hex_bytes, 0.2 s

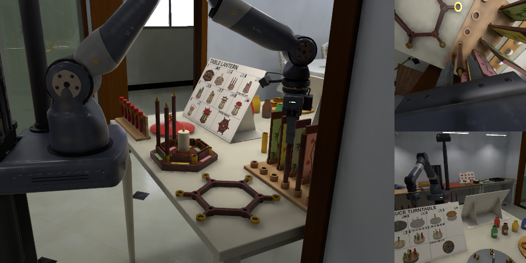R 250 317 879, 0 100 0, 32 0 95, 33. Base. Camera 483, 0 33 94, 100 -1 0

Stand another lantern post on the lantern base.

800800800800800800EE1800800800
